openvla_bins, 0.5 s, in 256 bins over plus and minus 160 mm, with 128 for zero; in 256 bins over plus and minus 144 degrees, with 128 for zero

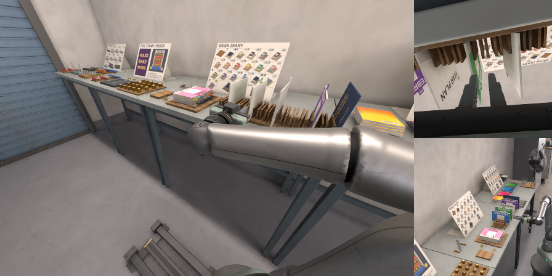R 119 -102 483, 57 -46 68, -82 -40 42, 16. Base. Head -9 34. Camera 256, 0 -83 -56

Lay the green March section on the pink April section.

138 132 122 126 130 125 37 128 128 128 128 128
